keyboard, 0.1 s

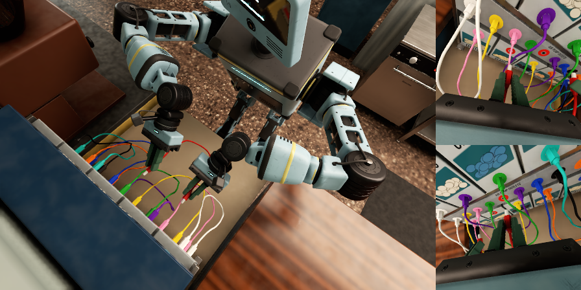R -146 651 256, -33 69 -64, -73 25 64, 14. L -37 706 189, -60 67 -44, -77 -33 55, 14. Base. Camera 899, 6 89 45, 100 -7 0

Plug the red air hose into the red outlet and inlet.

R> a4 f12 s14 q1 x14 L> a14 f15 s9 e1 x14
